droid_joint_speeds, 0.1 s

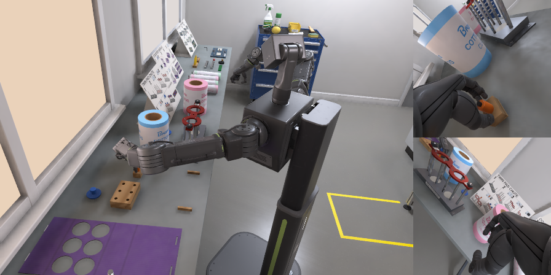R joints -30 109 19 78 139 -57 -57, 503 -480 1046, 0 0 -100, 77 64 0, 20, tips 14 16 91, 14 61 91, 5 36 62, -9 33 56, -18 33 50. L joints 83 55 -108 79 125 -39 -58, 559 276 846, 0 0 -100, -51 86 0, 29, tips 12 -18 105, 20 -60 106, 5 -60 105, -8 -34 55, -18 -33 50. Torso joints 720. Base. Camera -307 982 1735, 48 -69 -55, -80 -60 5

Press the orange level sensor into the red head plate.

[0.00, 0.00, 0.00, 0.00, 0.00, 0.00, 0.00, 0.75, 0.000, 0.000, 0.000, 0.000, 0.000, 0.000, 0.000, 0.000, 0.000, 0.000, 0.000, 0.000, 0.000, 0.000, 0.000, 0.00, 0.00, 0.00, 0.00, 0.00, 0.00, 0.00, 0.81, 0.001, 0.033, 0.000, 0.000, -0.034, 0.000, 0.000, -0.036, 0.000, 0.000, 0.000, 0.000, 0.000, 0.000, 0.000, 0.000, 0.000, 0.000, 0.00]
